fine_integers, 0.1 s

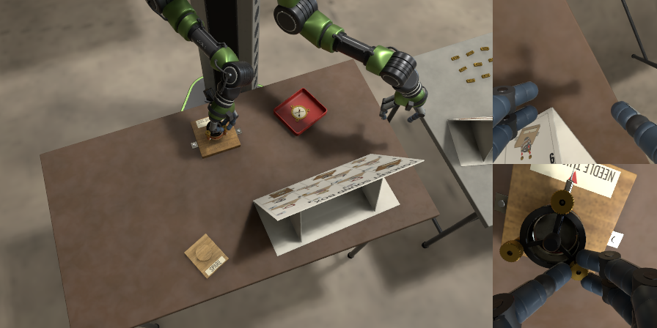R 409 154 99, 0 1 -100, -85 52 0, 5, tips 0 -11 145, 12 10 146, -12 12 146. L 245 691 145, 0 0 -100, -1 100 0, 64, tips 0 41 145, 12 -40 147, -12 -41 147. Base. Camera 1036 419 1341, -38 -12 -92, -27 96 -1
40924,15436,9946,-15351,27357,50,527,0,-1145,14488,1151,991,14589,-1151,1194,14631,24509,69133,14486,137,-31409,47,6408,0,4080,14509,1152,-4018,14691,-1151,-4059,14719,0,0,0

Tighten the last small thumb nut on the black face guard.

40920,15443,10020,-12665,28710,36,0,0,-198,14088,1151,433,14303,-1151,277,14326,24500,69140,14482,137,-31408,52,6447,0,4104,14510,1152,-3992,14687,-1151,-4025,14716,7,11,1
